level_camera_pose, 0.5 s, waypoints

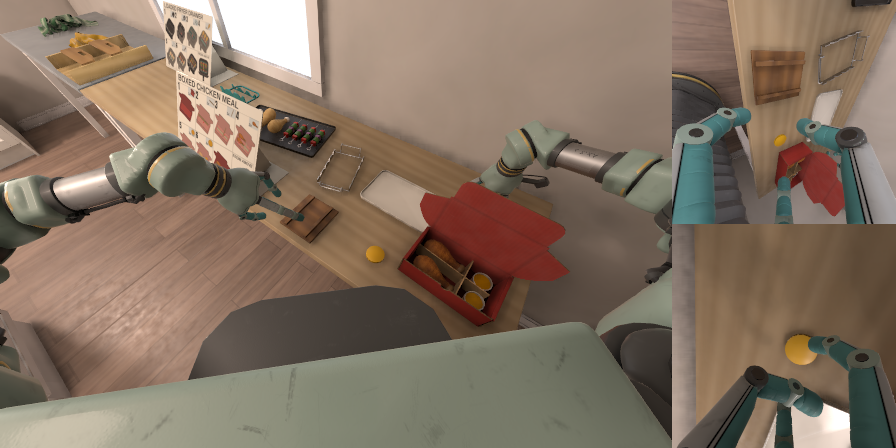R 466 557 472, 18 97 16, -77 24 -60, 60, tips 0 29 102, 34 20 147, -40 23 147. L -147 442 357, 45 82 35, 0 -39 92, 88, tips 0 25 147, 44 -25 147, -70 -41 146. Base. Head -8 56. Camera 631, 0 83 56, 100 0 0
R616639368518597516423524440060t500500500i500500500m500500500 L463610339545582535500461592088t500500500i500500500m500500500 B500500500 E500500

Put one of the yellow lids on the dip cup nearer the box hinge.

R616653368518597516424524440060t500499500m501500500 L463610339545582535500461592089i501501500 E501500
